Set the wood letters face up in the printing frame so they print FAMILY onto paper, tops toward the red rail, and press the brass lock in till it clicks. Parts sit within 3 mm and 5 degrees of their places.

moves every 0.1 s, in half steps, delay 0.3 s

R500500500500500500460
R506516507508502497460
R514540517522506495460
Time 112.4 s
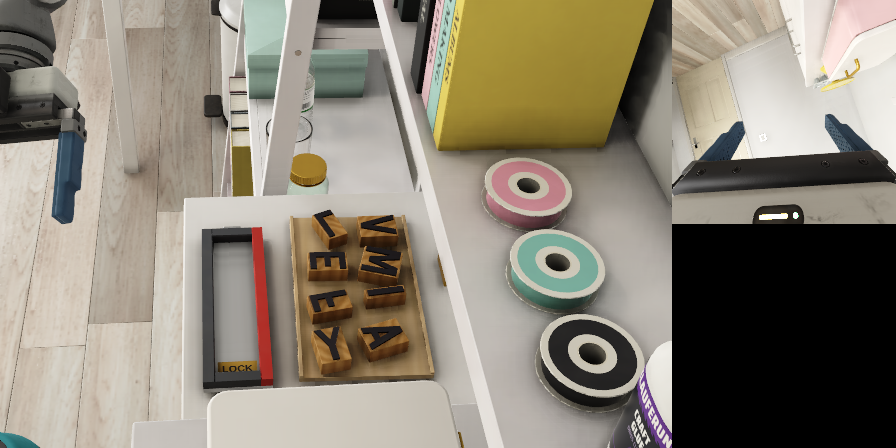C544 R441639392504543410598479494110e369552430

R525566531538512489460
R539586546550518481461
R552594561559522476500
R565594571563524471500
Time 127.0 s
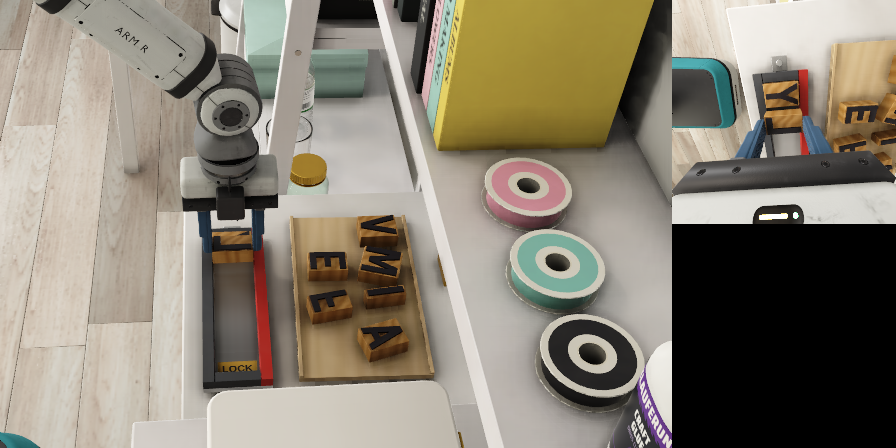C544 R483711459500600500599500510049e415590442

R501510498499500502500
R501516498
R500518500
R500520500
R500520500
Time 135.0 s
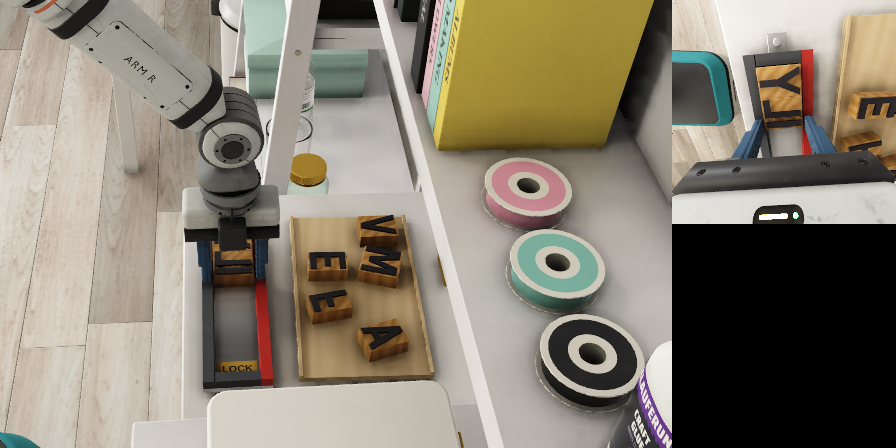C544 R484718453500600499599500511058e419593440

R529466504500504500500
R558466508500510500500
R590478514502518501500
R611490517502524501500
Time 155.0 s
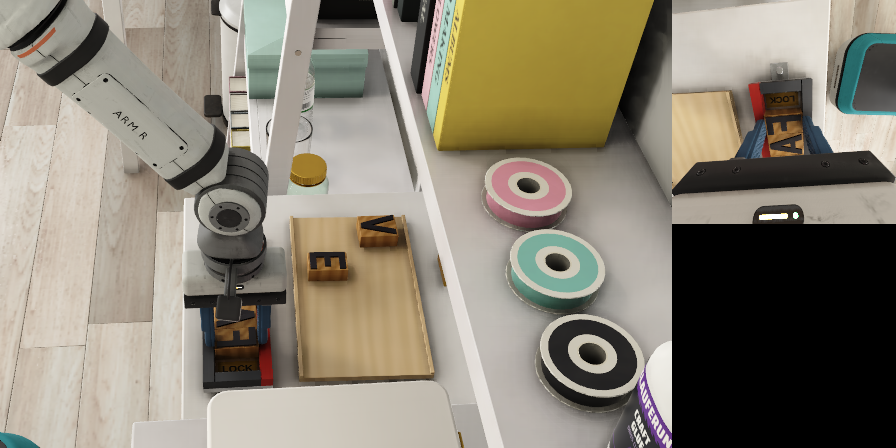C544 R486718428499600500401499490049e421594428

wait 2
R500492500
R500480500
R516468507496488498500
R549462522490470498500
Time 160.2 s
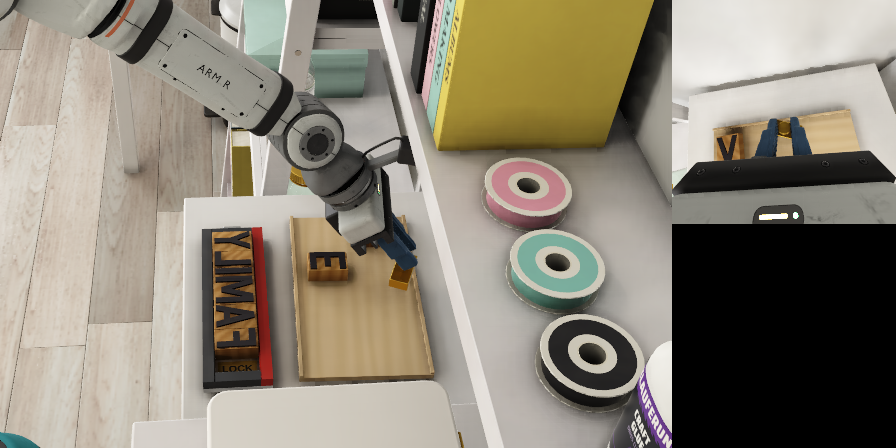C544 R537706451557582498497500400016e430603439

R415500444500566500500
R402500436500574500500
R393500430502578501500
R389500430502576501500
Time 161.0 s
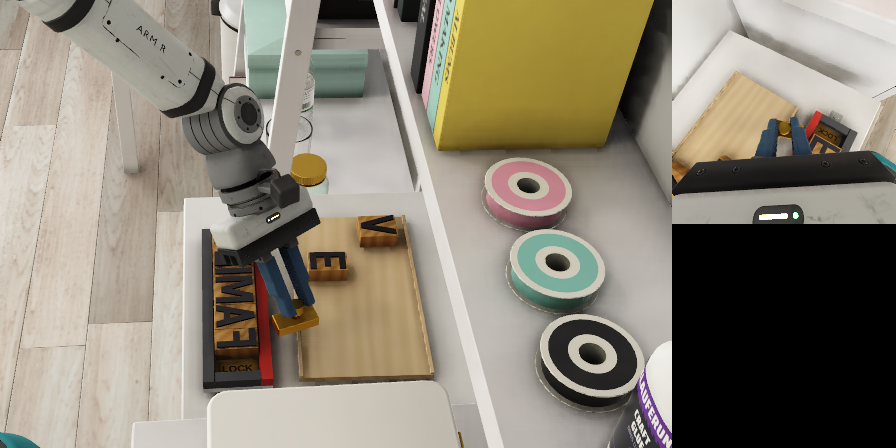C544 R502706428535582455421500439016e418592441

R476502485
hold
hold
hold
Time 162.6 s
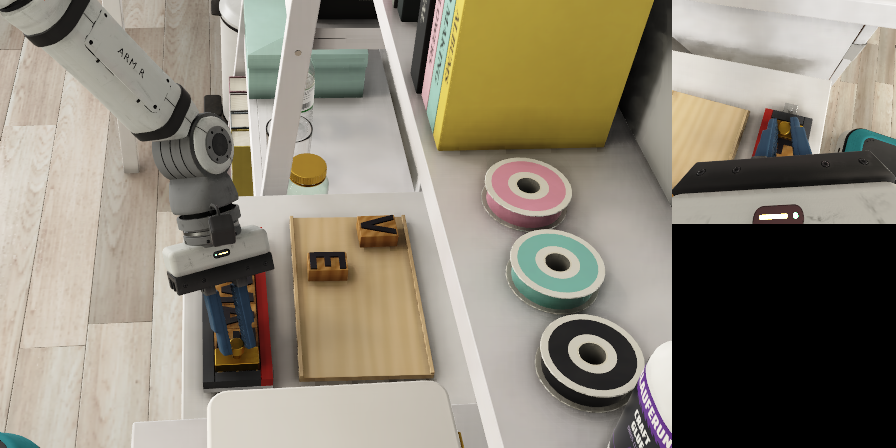C544 R488712419522582447408499460016e417591439

hold
R497508501502500501500
R497506501
hold
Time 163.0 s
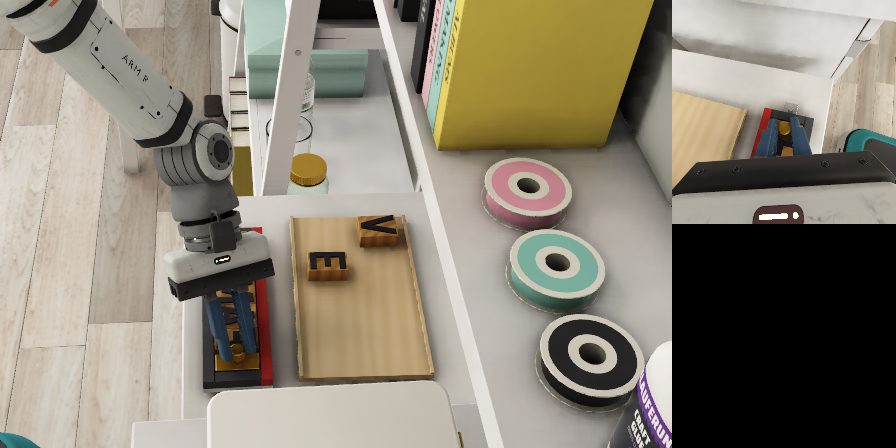C544 R488714419523582447408499460016e418593439

R497504501
R497502501
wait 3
R500500500500500500500
hold
R500498500
hold
hold
R500496500
hold
hold
R500498500
R500500500500500500515
R500500500500500500513
hold
hold
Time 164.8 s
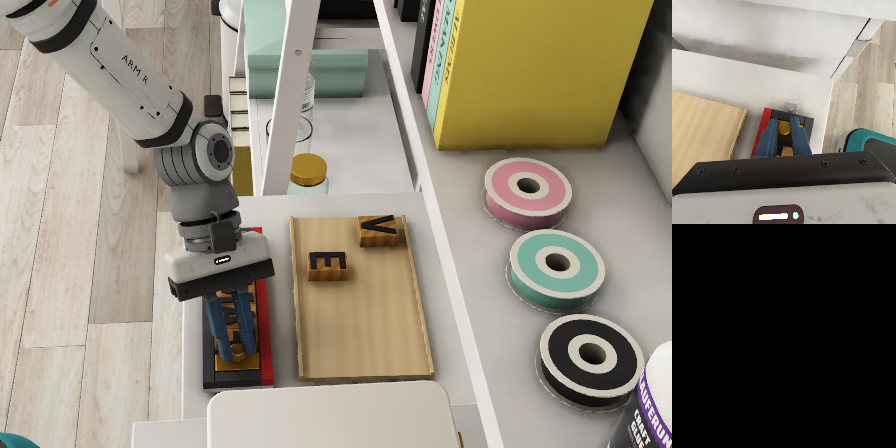C544 R488714419523582447408499460016e418593439

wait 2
R498498499500500500540
R498488499500500500540
R497472501500500500540
R485442509500500500540
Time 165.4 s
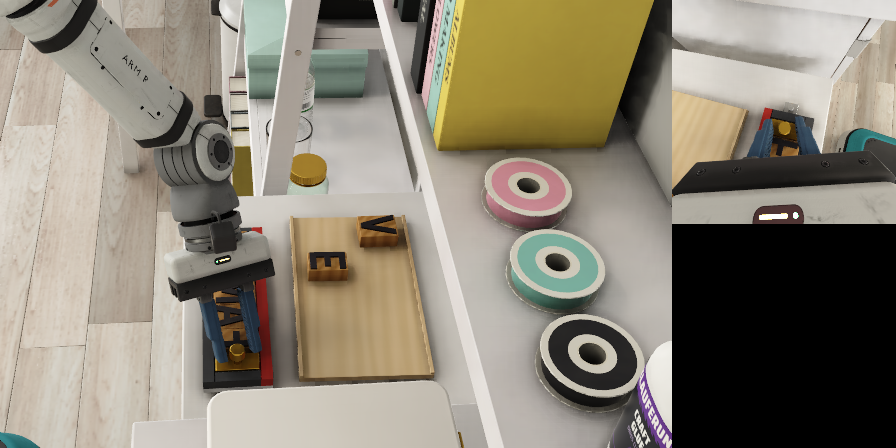C544 R488714419523582447408499460029e418593439

R471416516500500500540
R456404524500500500540
R450412528500500500540
R455432526500500500537
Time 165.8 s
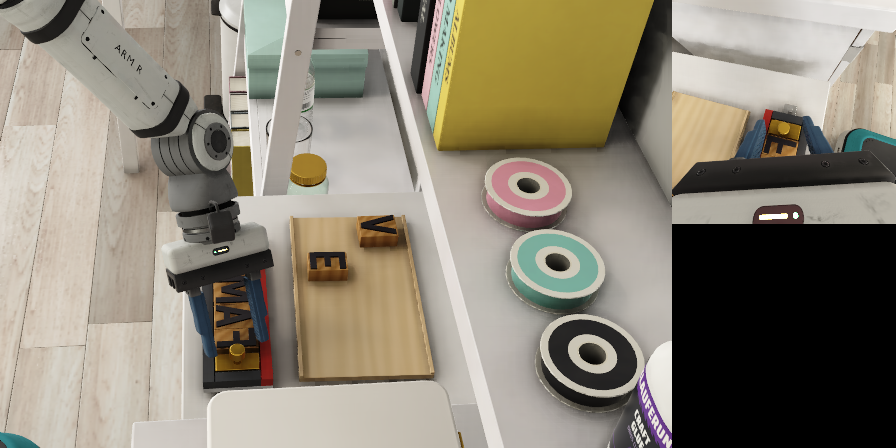C544 R487709420522582447408499460054e414590439

R468450518
R483474508
R495490502
hold
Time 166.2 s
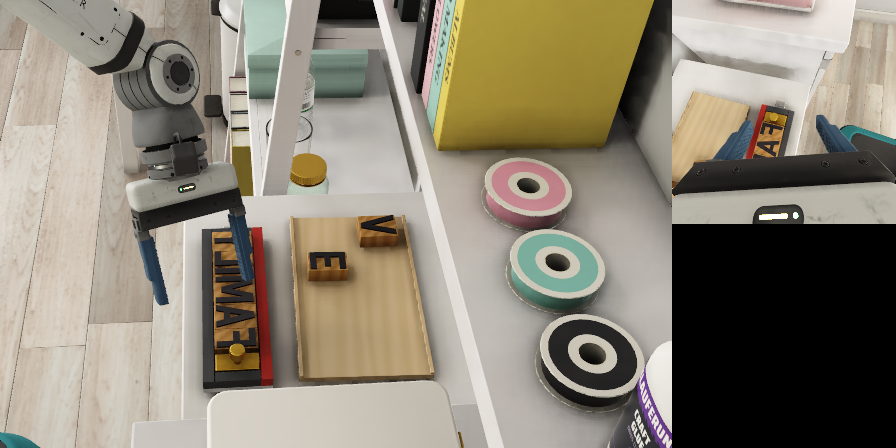C544 R478691425523582447409500460090e398580438

hold
hold
hold
hold
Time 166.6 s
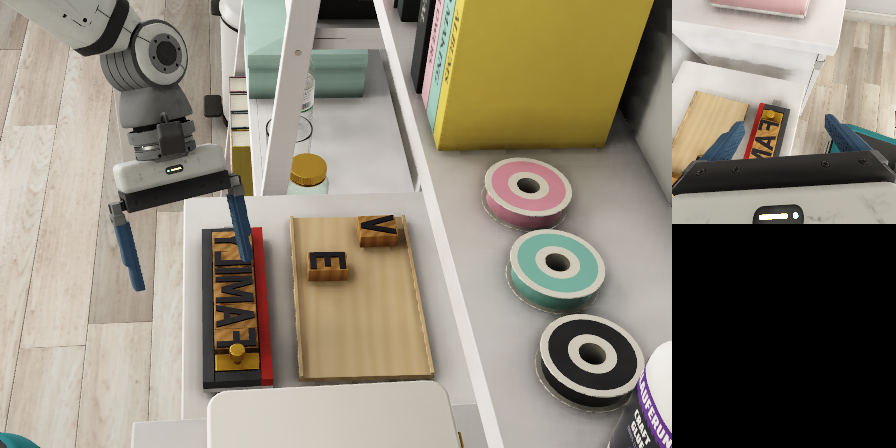C544 R476688426523582447408500460109e395578438

hold
hold
hold
hold
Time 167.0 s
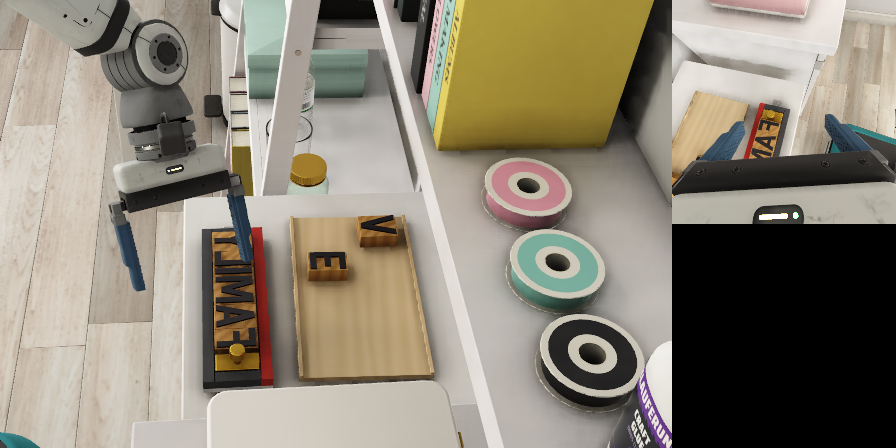C544 R476688426523582447408500460109e395579438

hold
hold
hold
hold
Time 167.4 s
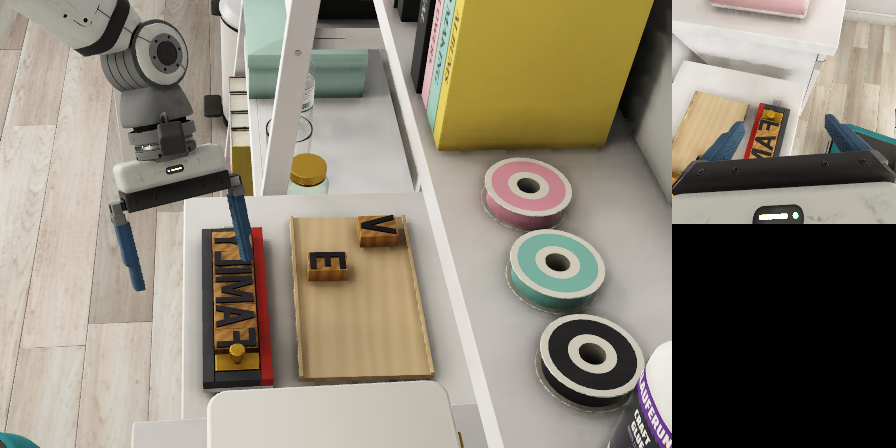C544 R476688426523582447408500460109e395579438

done
